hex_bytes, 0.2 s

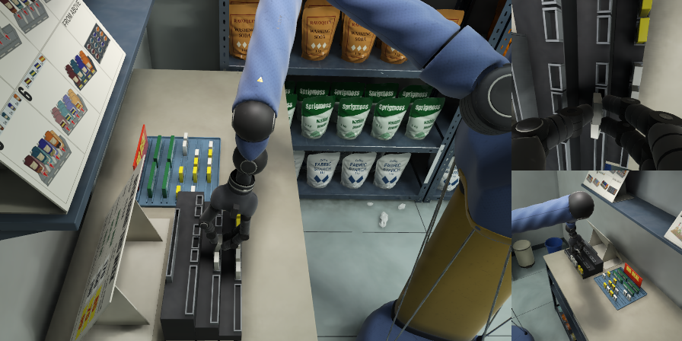R -47 895 667, -25 96 -11, 97 25 -1, 8, tips 0 -15 177, 15 16 178, -15 14 178. Base. Camera 1037, 3 70 71, 100 -5 0

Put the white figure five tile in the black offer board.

80E81B85C7E68097C5FFF800800800800800800800800800800800800
